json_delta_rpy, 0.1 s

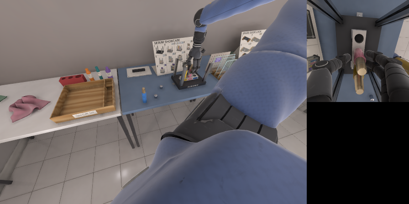R 413 -856 119, -5 3 -100, -86 51 6, 40, tips 0 -32 176, 15 31 178, -15 31 178. Base. Head -47 48. Camera 106 -67 593, 46 -48 -75, -73 -69 0

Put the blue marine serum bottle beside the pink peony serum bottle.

{"arm": {"position": {"x": 0.0, "y": -0.1, "z": 9.0}}}
